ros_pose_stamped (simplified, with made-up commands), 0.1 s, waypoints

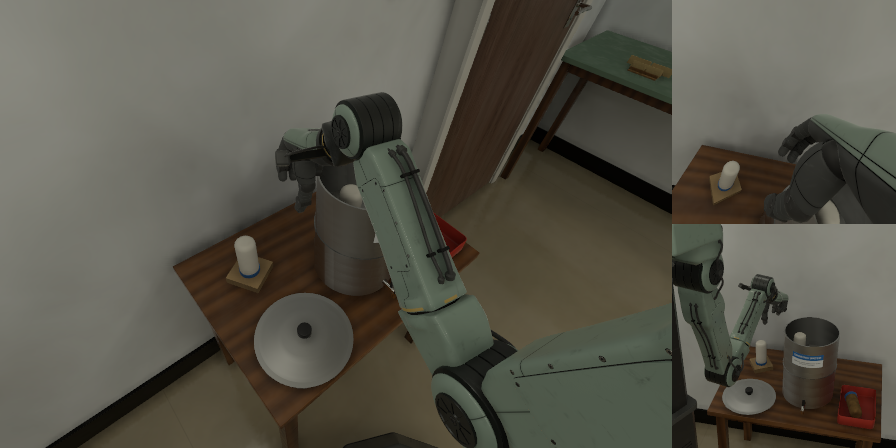R 592 175 978, 6 17 -98, 99 12 8, 62, tips 19 16 149, 30 96 150, 8 97 150, -13 48 79. Base. Camera 101 247 1434, 64 -21 -74, -23 -97 7
pose: {position: {x: 0.5924, y: 0.1750, z: 0.9776}, orientation: {x: -0.659, y: -0.747, z: -0.081, w: 0.033}}
gripper: {position: 0.0618}
thumb: {thumb_x: 0.0195, thumb_y: 0.0156, thumb_z: 0.1488}
index: {index_x: 0.0304, index_y: 0.0962, index_z: 0.1500}
middle: {middle_x: 0.0083, middle_y: 0.0968, middle_z: 0.1499}
ring: {ring_x: -0.0132, ring_y: 0.0484, ring_z: 0.0794}
base: {forward: 0.0000, left: 0.0000, turn_left: 0.000}

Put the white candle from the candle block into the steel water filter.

pose: {position: {x: 0.6102, y: 0.2180, z: 0.9313}, orientation: {x: -0.610, y: -0.790, z: -0.054, w: 0.024}}
gripper: {position: 0.0610}
thumb: {thumb_x: 0.0196, thumb_y: 0.0154, thumb_z: 0.1488}
index: {index_x: 0.0302, index_y: 0.0963, index_z: 0.1500}
ring: {ring_x: -0.0135, ring_y: 0.0480, ring_z: 0.0792}
base: {forward: 0.0003, left: 0.0000, turn_left: -0.001}
